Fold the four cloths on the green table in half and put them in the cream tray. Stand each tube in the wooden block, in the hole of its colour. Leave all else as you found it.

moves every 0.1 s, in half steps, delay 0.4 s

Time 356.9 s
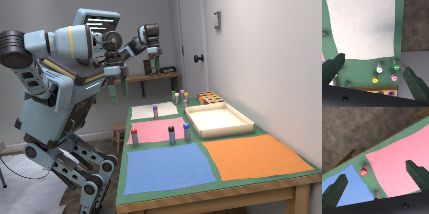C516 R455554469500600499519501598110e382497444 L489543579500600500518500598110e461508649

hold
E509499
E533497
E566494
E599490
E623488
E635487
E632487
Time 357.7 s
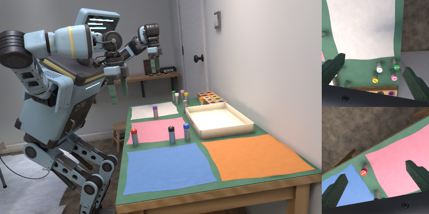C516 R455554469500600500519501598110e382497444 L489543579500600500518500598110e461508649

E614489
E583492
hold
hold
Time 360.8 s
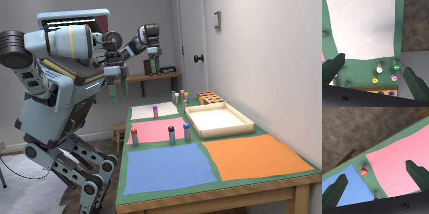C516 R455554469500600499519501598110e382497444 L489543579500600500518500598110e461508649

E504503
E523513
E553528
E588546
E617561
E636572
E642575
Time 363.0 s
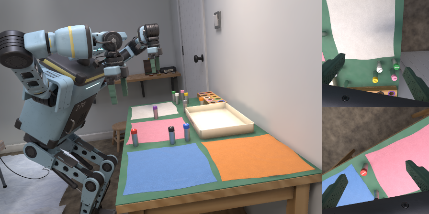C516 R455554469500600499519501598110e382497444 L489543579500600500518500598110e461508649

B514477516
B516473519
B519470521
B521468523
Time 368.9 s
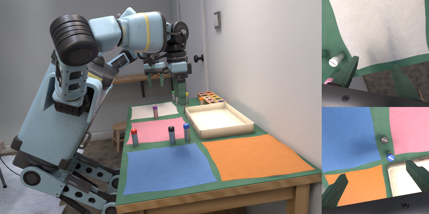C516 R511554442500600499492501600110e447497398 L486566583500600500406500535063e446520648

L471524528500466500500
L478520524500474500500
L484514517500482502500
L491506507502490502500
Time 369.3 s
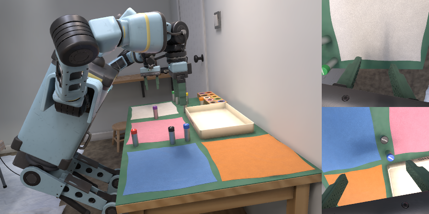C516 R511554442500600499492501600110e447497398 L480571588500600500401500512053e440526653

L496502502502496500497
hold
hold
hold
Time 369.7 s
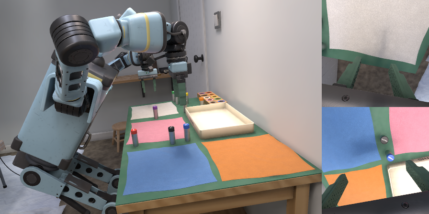C516 R511554442500600499492501600110e447497398 L475575593500600500400500491053e433530657

hold
hold
hold
hold
hold
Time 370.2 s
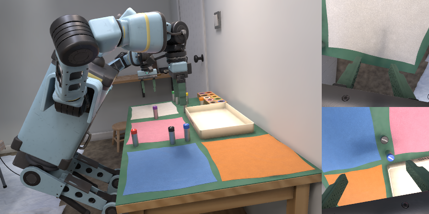C516 R511554442500600499492501600110e447497398 L475575593500600500400500490053e433530657

R500498498
R499498494502500498500
R495496488
R494494481504502498500
R494492479506502499500
R492492475506502497500e476510480
R490492471506502497500e470510477
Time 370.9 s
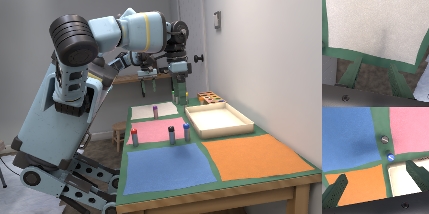C516 R511554441500600500492500600110e446498398 L475575593500600500400500490050e433530657

R487492469508500495500e468518473
R485492469510500495500e467526469
R485494469512500495500e467534467
R483496468512498495500e467538467
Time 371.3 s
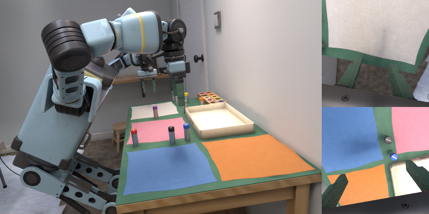C516 R509553437502600504493496600110e442500394 L475575593500600500400500490050e433530657

R483500468515496493500e465544467
R482502472517496493500e465550467
R482506478517494493500e471556469
R481508482519492492500e475564470
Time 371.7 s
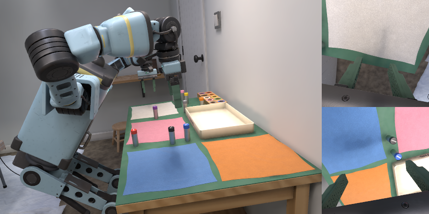C516 R506551430506599512493489599110e435505387 L475575593500600500400500490050e433530657

R483510488521488492500e478570472
R486514497521486492500e488576477
R491516507521484490500e496580482
R495516516523480488500e501584486
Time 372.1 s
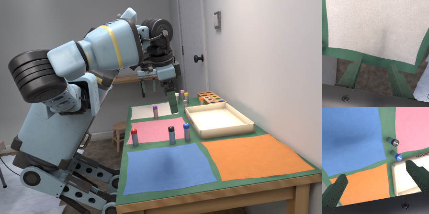C516 R502551424510597524489478597110e428516380 L475575593500600500400500490050e433530657

R498514526523476488500e511580493
R501512538521474486500e526580500
R502510548521472486500e538586507
R505504559521468484500e547578514
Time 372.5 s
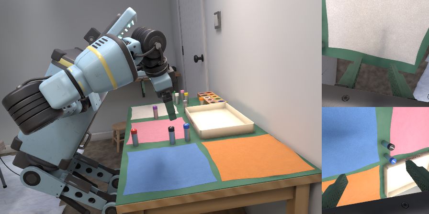C516 R499554423514591540477464590110e425533375 L475575593500600500400500490050e433530657

R512506567521468486500e560570523
R521508576521472492500
R526510589522474498500e577554539
R526506597520474500500e579540543
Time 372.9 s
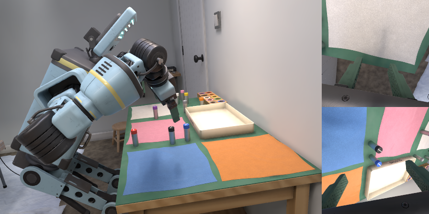C516 R499557431513581557457453577110e430551375 L475575593500600500400500490050e433530657

R521498606516474497500e582528549
R514492616512472497500e585516556
R507488621508468497500e587504562
R499486622505468494500e585494566
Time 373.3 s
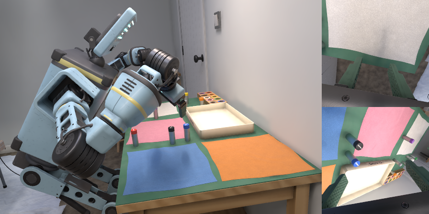C516 R503559448504570571439446557110e444565381 L475575593500600500400500490050e433530657

R489482622501468492500e582480569
R479482623497468492500e578468573
R473484620493468491500e572454575
R466488613489468489500e564448576
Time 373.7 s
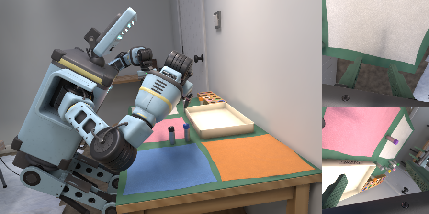C516 R506557472489563577427442537110e463568393 L475575593500600501400500490050e433530657

R461492605485470487500e555442577
R457496599483472484500e548436576
R456502591481474484500e538434574
R455508580479478484500e530432575
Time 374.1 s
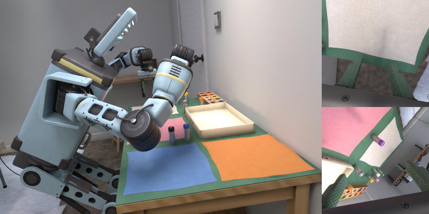C516 R503554499474566571417447519110e480562409 L475575593500600501400500490050e433530657

R458512569479480482500e520430570
R461518559477480482500e512430567
R465522553477482482500e506428567
R470524544477486482500e500436564
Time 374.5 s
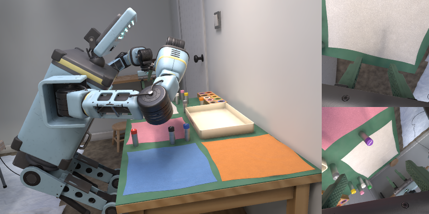C516 R494553520468577555409458506110e491548426 L475575593500600501400500490050e433530657

R475526536478488480500e495440558
R479524528478490480500e489438553
R486526521479492482500e488448549
R490524517481492482500e484448545
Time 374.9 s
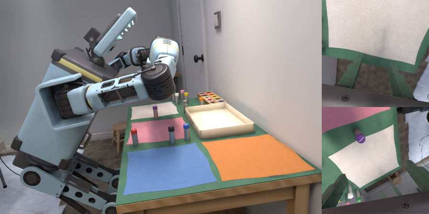C516 R485557534472589536404471498110e494533441 L475575593500600500400500490050e433530657

R495522512483494484500e485458539
R497518508483494484500e485464537
R499518506485496487500e485470533
R500514504489498487500e484468527
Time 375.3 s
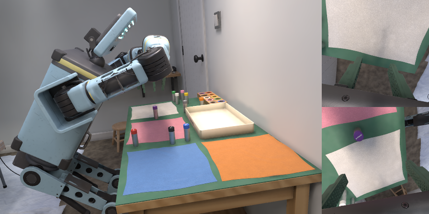C516 R481562540483597519402484494110e492520453 L475575593500600500400500490050e433530657

R502512502491498489500e486474521
R502508500493498491500e490484517
R502506500494498495500e493490513
R502504500496500498500
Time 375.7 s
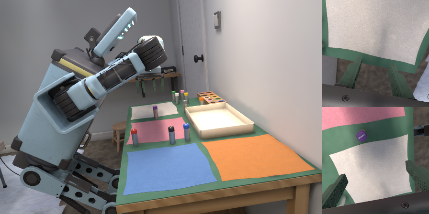C516 R480567542493600506401494491110e489512462 L475575593500600500400500490050e433530657

hold
R500500500
hold
hold
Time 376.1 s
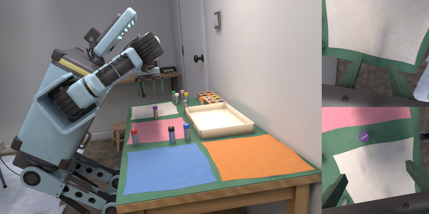C516 R480569542499600501401499490110e486508465 L475575593500600500400500490050e433530657

R500512500500500500493 L500510500
R502526498500500500477 L500520498
R502542498 L500530498
R504552496500500500484 L500538498
R502556496e510520501 L498542498e500510502
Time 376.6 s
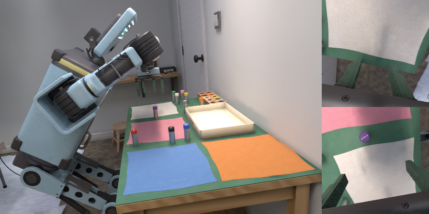C516 R481569542500600500400500490110e486508466 L475575593500600500400500490050e433530657

R504556496500500500485e508518501 L498542496e502508502
R502556496 L498542496e502510502
R504554496500500500491 L498542496498500500500
R504544498 L500532498
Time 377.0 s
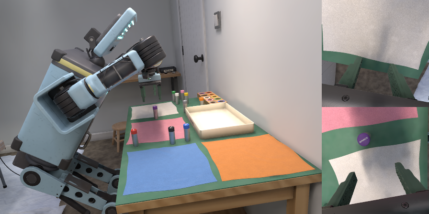C516 R481578542500600500400500490073e488512466 L475582593500600501400500490050e434532658

R502532498 L500524498
R500516498 L500512500
hold
R500500500 L500500500
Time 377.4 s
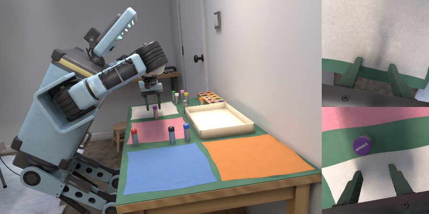C516 R482590541500600500400500490050e490517466 L475591592500600500400500490050e434535658

hold
hold
R500502500 L500502500
R500504500 L500504500
R500506500 L500506500
